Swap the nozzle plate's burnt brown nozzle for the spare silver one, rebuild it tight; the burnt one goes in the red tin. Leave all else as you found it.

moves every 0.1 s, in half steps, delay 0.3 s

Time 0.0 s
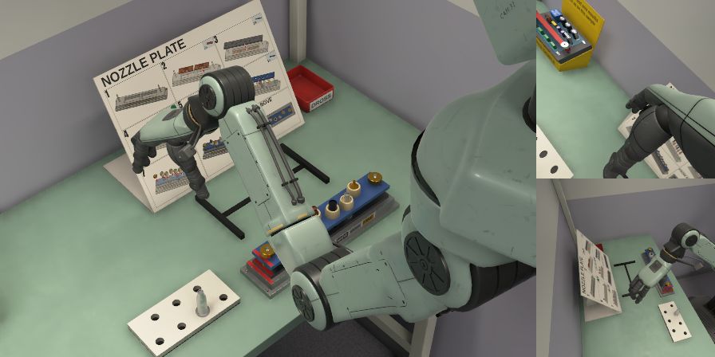C543 R449750521500600500415500553115t519487648i527625649m505626650r484626645e517733444

hold
Rm500498500
Ri497500500m500477498r500488501
Ri495500500m501448482r500451492
Ri493500499m502435455r502430465
Rm502452449r503439438
Rm502479463r504471444
Rm501495485
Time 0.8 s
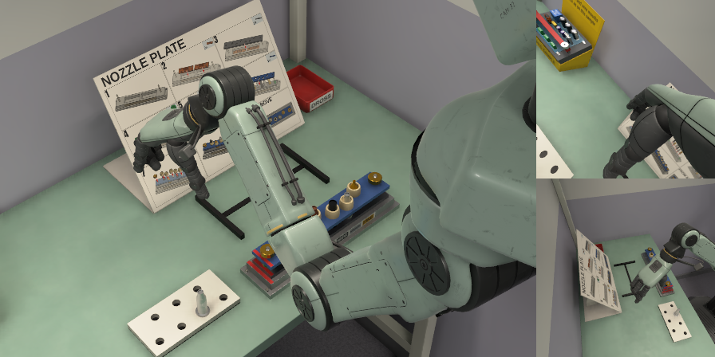C543 R449750521500600500415500553106t519487648i525625649m505600646r484608646e517733444

Rm501498492
Rm500500495
Rm500500496r500500499 B500500497
B500500489
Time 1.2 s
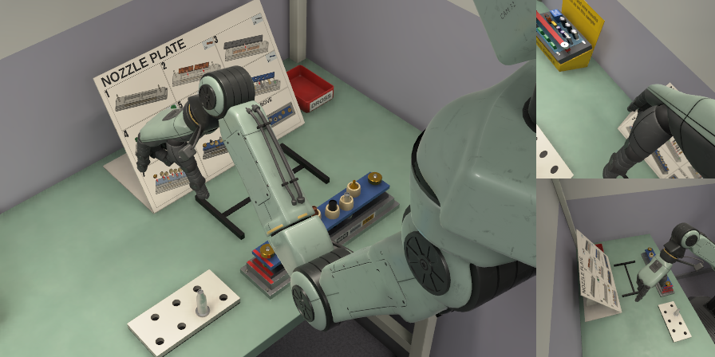C543 R449750521500600500415500553081t520487647i520621650m508553595r487548581e517733444

B500500479
R502500501 B500500468
R503500502 B500500459
B500500451
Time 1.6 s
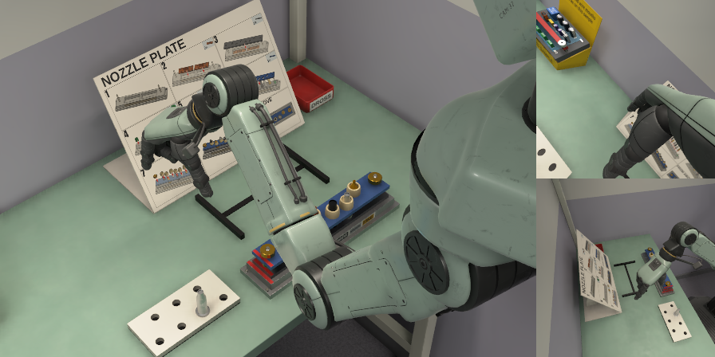C543 R452750523500600500416500554081t520487647i520621650m508552590r487548580e517733445

B500500445
R502500501 B500500440
B500500438
B500500438
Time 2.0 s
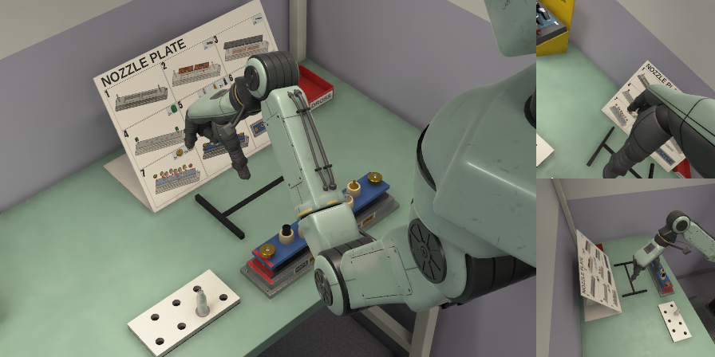C543 R469750535500600500423500563081t520487647i520621650m508552590r487548580e525733450

B500500438
B500500441
B500500446
B500500453
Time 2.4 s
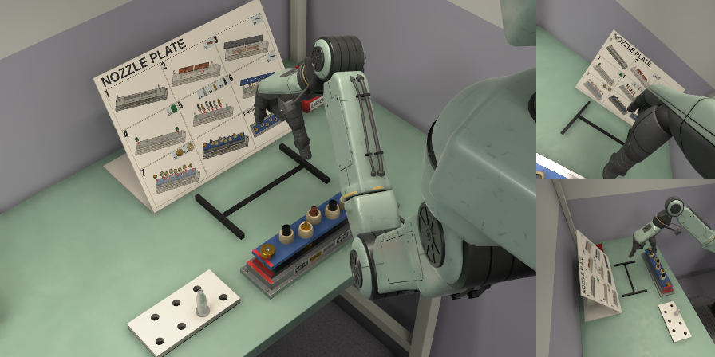C543 R503750552500600500438500578081t520487647i520621650m508552590r487548580e538733456

R498498499 B500500460
B500500469
R498500499 B500500480
R496500499 B500500490
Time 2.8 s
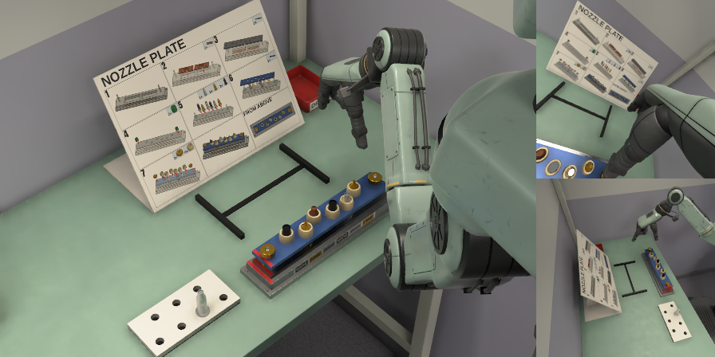C543 R530750559500600500451500587081t520487647i520621650m508552590r487548580e551733460

hold
hold
B500500500
R498500499
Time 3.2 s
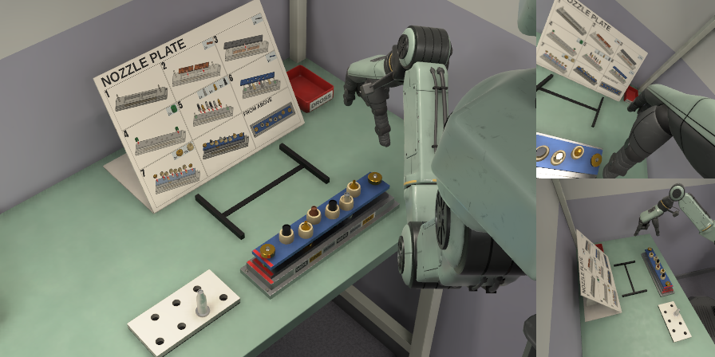C543 R539750561500600500455500589081t520487647i520621650m508552590r487548580e556733460

R496500499 B500500499
R496500499 B500500497
R496500499500498500500 B500500496
R493500499 B500500495
R490500500 B500500494
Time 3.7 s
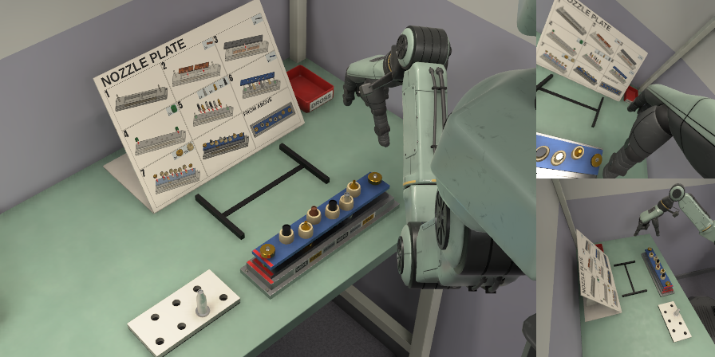C543 R539750561500600500456500590081t520487647i520621650m508552590r487548580e556733460

R488500499500498500500 B500500492
R487500497 B500500491
R484500498500498500500 B500500490
R480500497500496500500 B500500489
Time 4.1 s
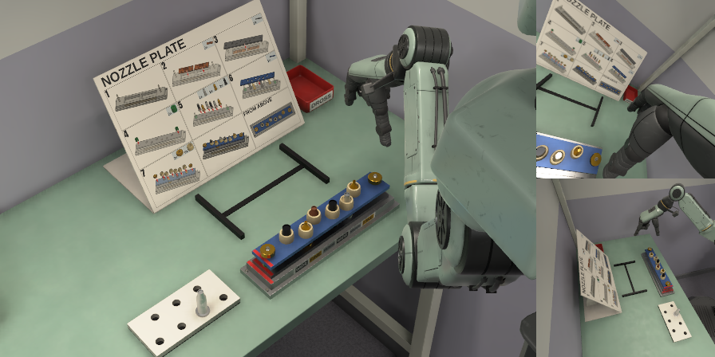C543 R540750561500600500456500590081t520487647i520621650m508552590r487548580e556733460

R475500496500496500500 B500500488
R472500496500496500500 B500500487
R472498496500496500500 B500500486
R470498497500494500500 B500500485
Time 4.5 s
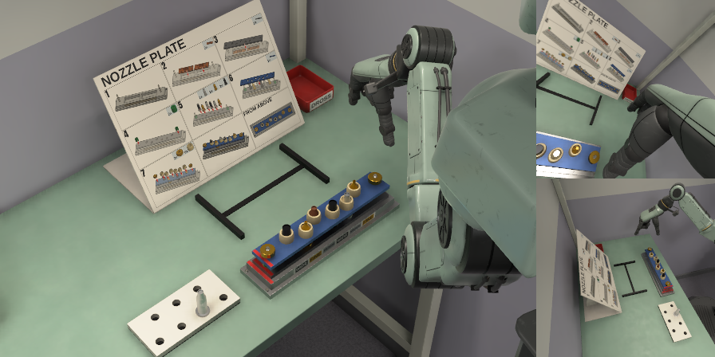C543 R542750561500600500457500590081t520487647i520621650m508552590r487548580e557733460

R465500496500494500500 B500500484
R464500495500494500500 B500500482
R461500495499494502500 B500500482
R458500495499494502500 B500500481
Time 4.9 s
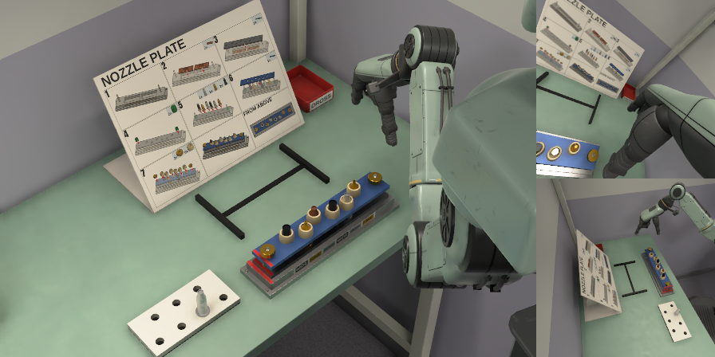C543 R543750561500600500457500590081t520487647i520621650m508552590r487548580e558734460

R457500494500492500500 B500500481
R454500494500492500500 B500500480
R454500494500492500500 B500500479
R451500495502492501500 B500500478
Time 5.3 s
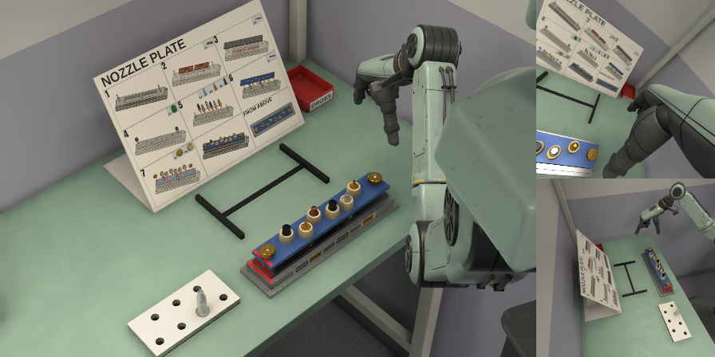C543 R544750561500600499458500591081t520487647i520621650m508552590r487548580e559734461

R449500493502492501500 B500500478
R448500492500492500500 B500500477
R447500494500492500500 B500500477
R444500494499490502500 B500500476
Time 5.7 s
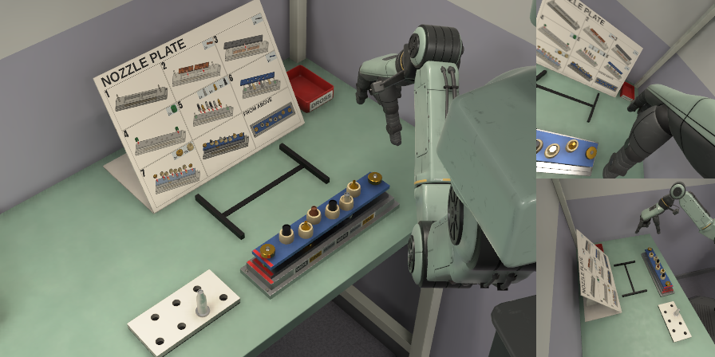C543 R545750562500600500459500591081t520487647i520621650m508552590r487548580e560734461

R442500493499490502500 B500500476
R442500493500490500500 B500500476
R441500492500490500500 B500500476
R441500492500490500500 B500500475
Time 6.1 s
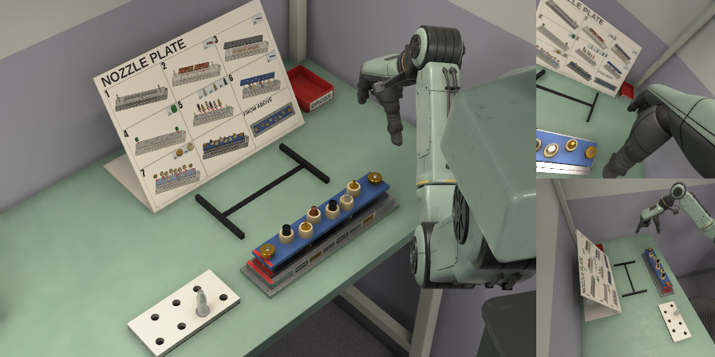C543 R546750562500600500459500591081t520487647i520621650m508552590r487548580e561734461

R441500494500490500500 B500500475
R441500494502490501500 B500500475
R439500493500490503500 B500500476
R438500492499490502500 B500500476
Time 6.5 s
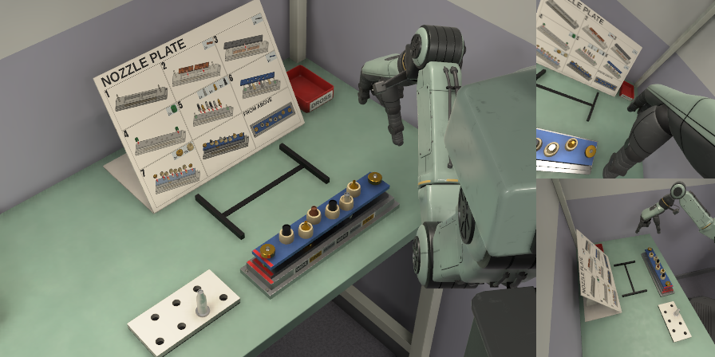C543 R546750561500600500459500591081t520487647i520621650m508552590r487548580e562734461

R438498492500490500500 B500500476
R441500492500490500500 B500500475
R442500493500492500500 B500500476
R442500496500492500500 B500500476
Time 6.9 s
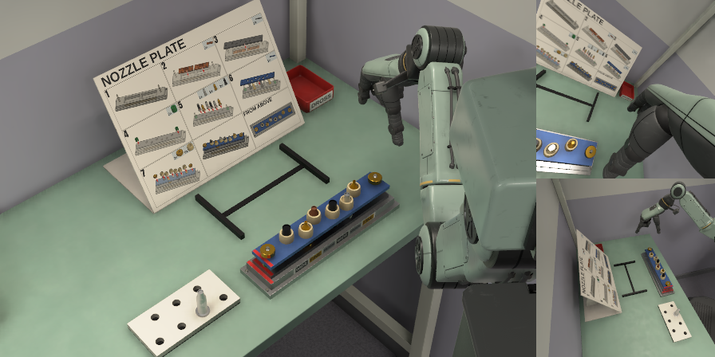C543 R546750562500600500459500591081t520487647i520621650m508552590r487548580e563734461

R441500494500490500500 B500500477
R442500493499490502500 B500500477
R442500493500490503500 B500500478
R444500494502490501500 B500500478
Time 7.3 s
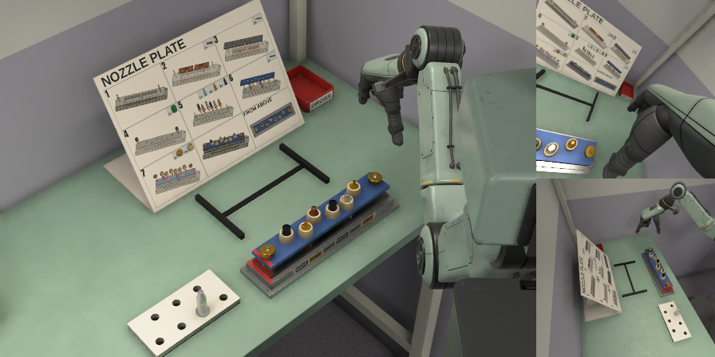C543 R546750562501600500459500591081t520487647i520621650m508552590r487548580e564734461

R445500493500492500500 B500500479
R447500494500492500500 B500500479
R448500495500492500500 B500500480
R451500495500492500500 B500500481
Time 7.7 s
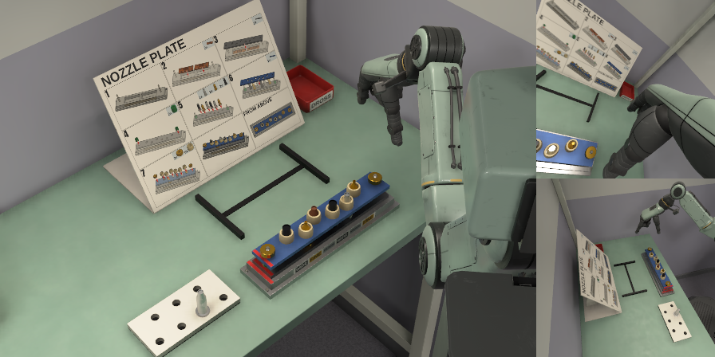C543 R546750562500600500459500591081t520487647i520621650m508552590r487548580e565734461

R449498493500492500500 B500500482
R452500493499492502500 B500500483
R457500494500492503500 B500500484
R458500495502492501500 B500500485
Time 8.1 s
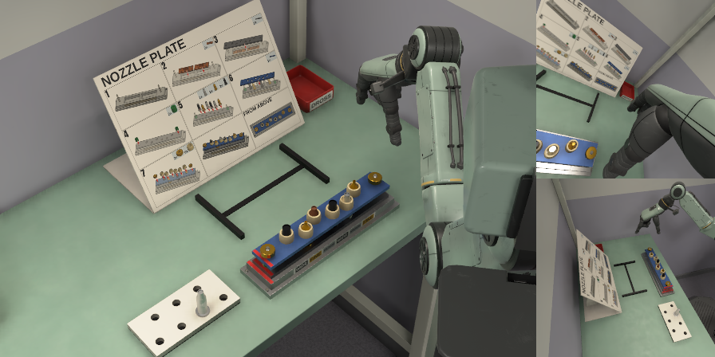C543 R545750562500600500459500591081t520487647i520621650m508552590r487548580e565734461

R461500495500494500500 B500500485
R462500496500494500500 B500500486
R465500496500494500500 B500500488
R465500496500494500500 B500500489
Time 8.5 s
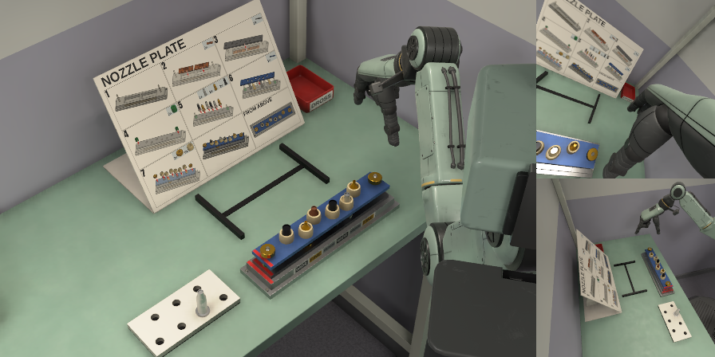C543 R544750561500600500458500591081t520487647i520621650m508552590r487548580e565734461

R468498495500494500500 B500500490
R472498496 B500500491
R474500498500496500500 B500500492
R477500497 B500500493
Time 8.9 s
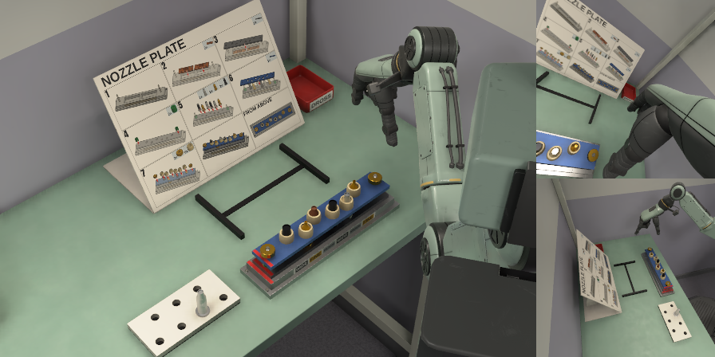C543 R543750561500600500457500590081t520487647i520621650m508552590r487548580e565734461

R481500498499496502500 B500500495
R484500498 B500500496
R487500497502498501500 B500500497
R488498499
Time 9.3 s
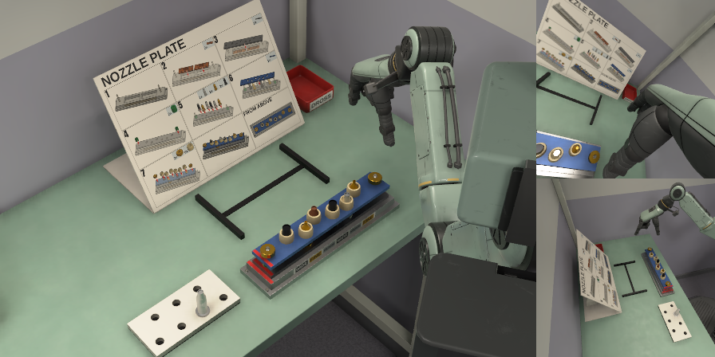C543 R542750561500600500457500590081t520487647i520621650m508552590r487548580e565734461

R491500498500498500500
R495500496 B501500500
R495500494 B502500500
R495500494 B504500500
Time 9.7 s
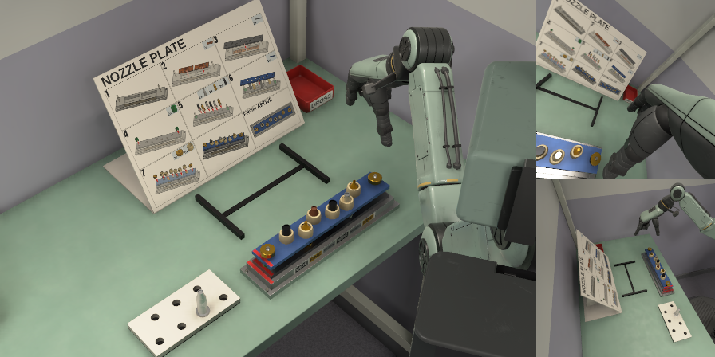C543 R540750561500600500456500590081t520487647i520621650m508552590r487548580e564734460

R497500490 B505500500
R497500488 B507500500
R495500486 B508500500
R495500484 B509500500
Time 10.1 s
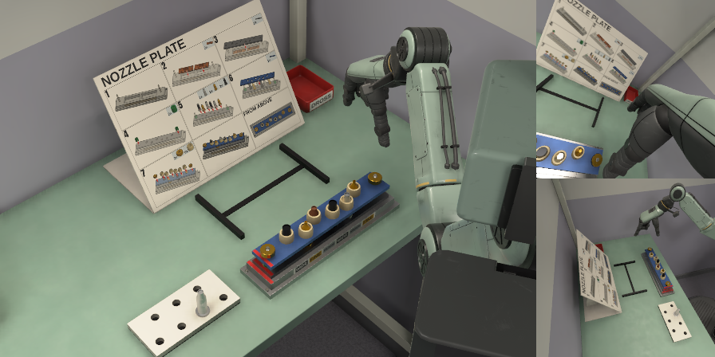C543 R539750560500600500456500590081t520487647i520621650m508552590r487548580e564734461

R495502481 B510500500
R493500477 B511500500
R493500477 B512500500
R491500475 B513500500
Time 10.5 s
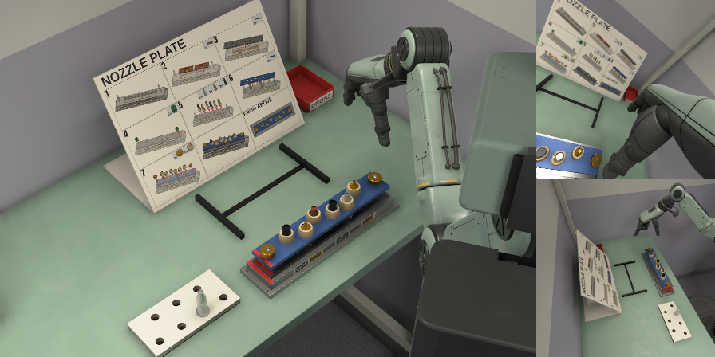C543 R539750561500600500456500590081t520487647i520621650m508552590r487548580e565736462

R493502474 B514500501
R491500473 B515500501
R491498473 B516500500
R491502470 B516500500
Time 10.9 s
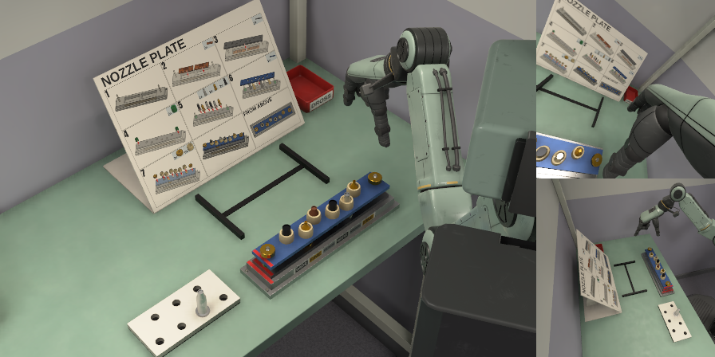C543 R539750560500600500456500590081t520487647i520621650m508552590r487548580e566738463

R491502470 B516500500
R490500467 B516500500
R490500467 B517500500
R491500470 B517500500
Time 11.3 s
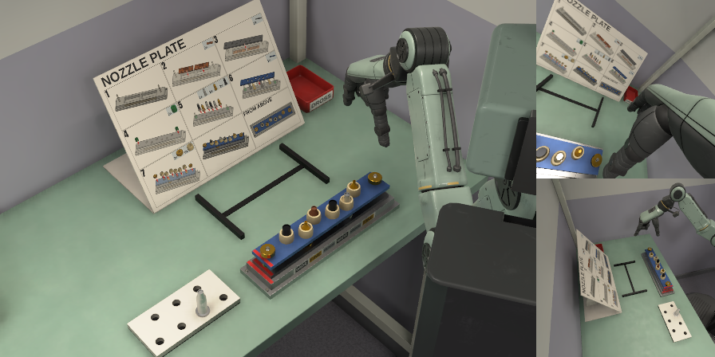C543 R539750561500600500456500590081t520487647i520621650m508552590r487548580e567740465

R491500470 B516500500
R491500470 B516500500
R491500470 B516500500
R491500470 B515500500
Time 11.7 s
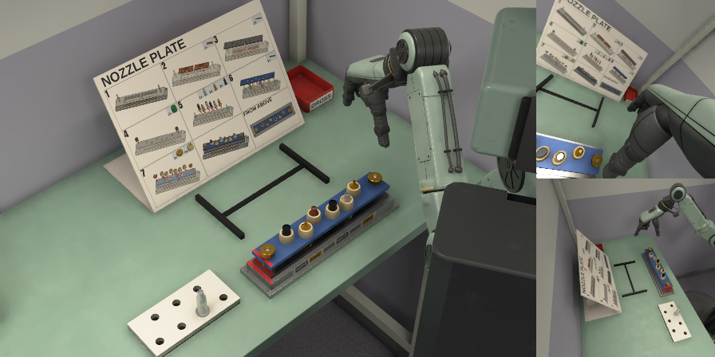C543 R539750560500600500456500590081t520487647i520621650m508552590r487548580e569743467

R491500473 B515500500
R491500473 B514500500
R491500475 B513500500
R493500477 B512500500
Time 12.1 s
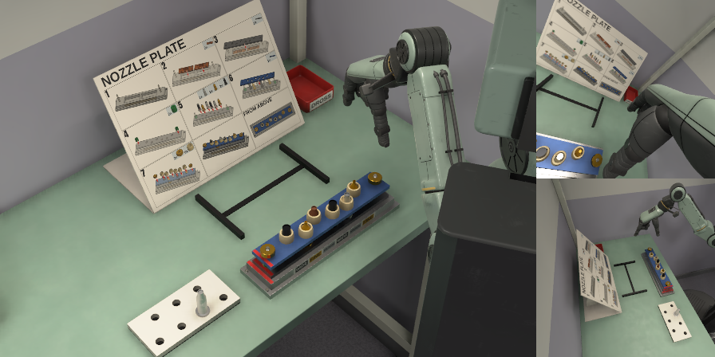C543 R539750560500600500456500590081t520487647i520621650m508552590r487548580e571745468

R494498478 B512500500
R495500481 B510500500
R495500484 B509500500
R495500484 B508500500
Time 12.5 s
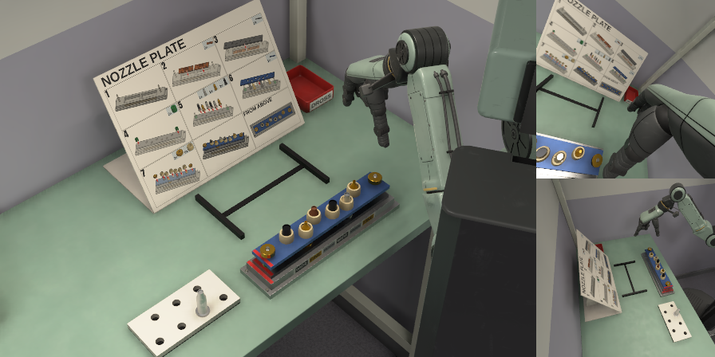C543 R539750560500600500455500590081t520487647i520621650m508552590r487548580e572746470

R495500486 B506500500
R497500490 B505500500
R498498493 B504500500
hold
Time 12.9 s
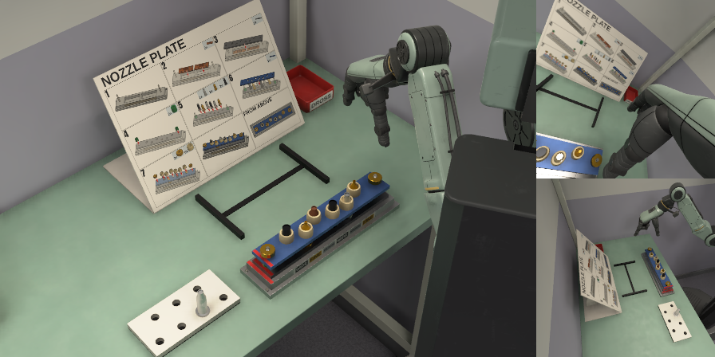C543 R539750560500600500456500590081t520487647i520621650m508552590r487548580e574747471

R498500499
hold
hold
hold
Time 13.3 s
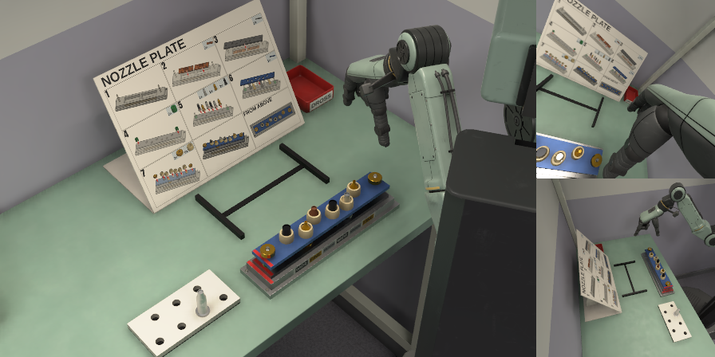C543 R539750561500600500455500590081t520487647i520621650m508552590r487548580e574747472

hold
R505512497500502500500t500503501i500497500
R507524491500506500500t500507501i500494500
R514542483500512500500t500510501i500492500
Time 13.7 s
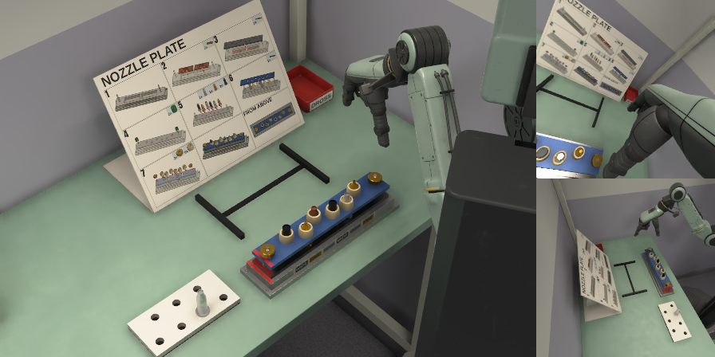C543 R539750560500600500455500590081t520487647i520621650m508552590r487548580e574747472

R519558479500516500500t500511500i500494499
R519560479500516500500t500510500i500493499
R519552482501514498500t500510500i500492500
R513538487501510498500t500511500i500490500
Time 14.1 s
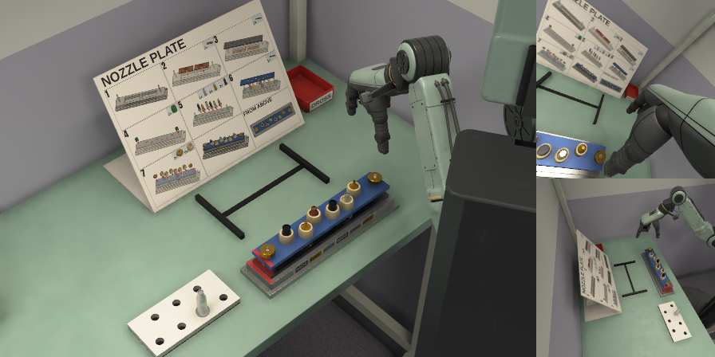C543 R541755559500600500460500592070t520494649i520613651m508552590r487548580e575749466

R507524491500506500500t500511500i500489500
R504512495500504500500t500511500i500489500
Rt500510500i500489500
Rt500510500i500490500
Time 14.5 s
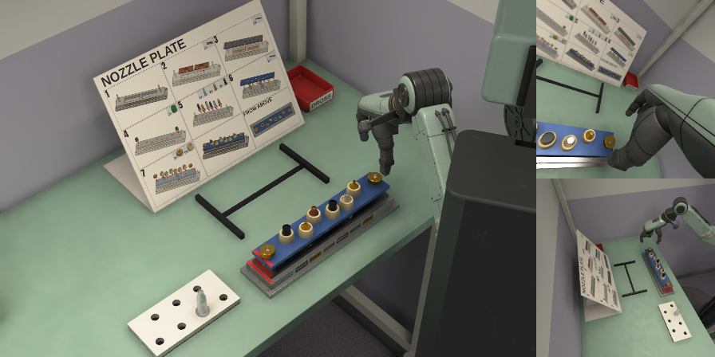C543 R544766555500600500470500595052t520507649i520603650m508552590r487548580e578751455

Rt500509500i500495500
Rt500499500
Rt500510498i501487497m500500498r500500498
Rt502525494i504471492m500499496r500500496
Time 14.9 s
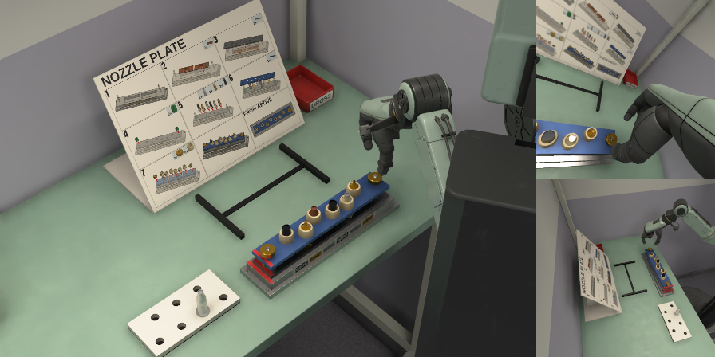C543 R545768554500600500471500596033t520519649i520590650m508552590r487548580e579751454

Rt500499500i499500500m500500501r499500500
Rt499495502i498510503m500500502r500500502
R500508500500510500500t499490503i497515504
R501516498500522500500
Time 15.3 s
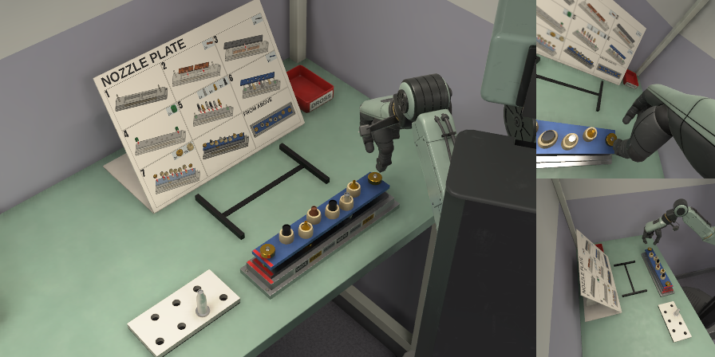C543 R545768554500600500471500596013t520531647i522575647m508552588r487549578e579751454

R502522497500530500500
R501526498500534500500
R501528498500536500500
R501526498501536498500
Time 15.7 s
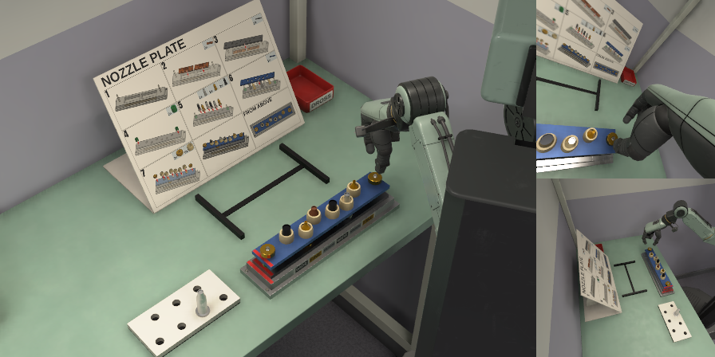C543 R545770554500600500479500598021t519527649i520583650m508552590r487548580e579751453

R501526498501536498500
R502526497500536500500t500502500i500499500
R502524497500524500500t500506500i501496500
R501518498
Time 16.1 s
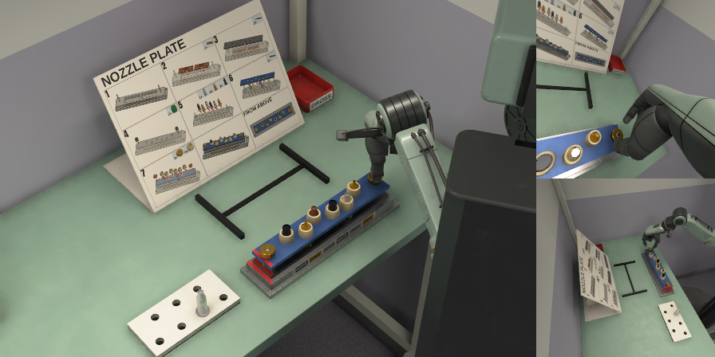C543 R545775554500600500506500600021t520528649i520583650m508552590r487548580e579751450

R500512500t500505500i501496500
R500504500500500500500t500499500i500496500
Rt500505499i500496499m500500499r500500499
Rt501516496i501487496m500500497r500500497
